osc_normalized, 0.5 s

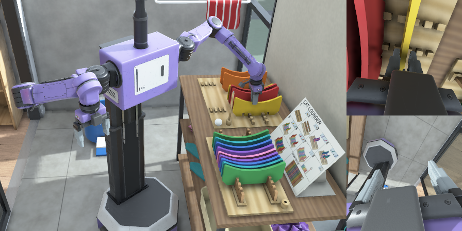R 329 -428 419, 0 0 -100, 0 -100 0, 94. L 289 627 109, 6 8 -99, 82 -57 0, 20. Base. Camera 1241 -902 1244, -59 55 -59, 67 75 4

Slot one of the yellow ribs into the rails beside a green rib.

[0.000, 0.000, 0.000, 0.000, 0.000, 0.000, -1.00, 0.055, 0.073, -0.113, 0.000, 0.000, 0.000, 0.57, 0.000, 0.000, 0.000]
